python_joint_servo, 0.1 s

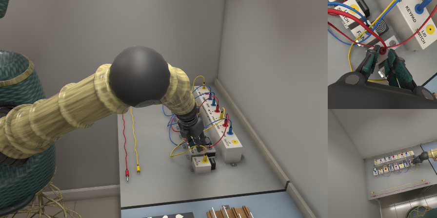R joints 140 41 27 122 -91 -35 46, 706 -224 79, 38 14 -91, 40 -91 3, 24. Torso joints 584. Base. Camera 175 -1055 810, 36 78 -51, 91 -42 1
arm.servo_j([2.435, 0.717, 0.479, 2.131, -1.580, -0.613, 0.797])
arm.gripper.move(0.024)
torso.move(0.584)
base.move(0.000, 0.000, 0.000)

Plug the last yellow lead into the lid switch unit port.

arm.servo_j([2.482, 0.693, 0.522, 2.128, -1.476, -0.673, 0.781])
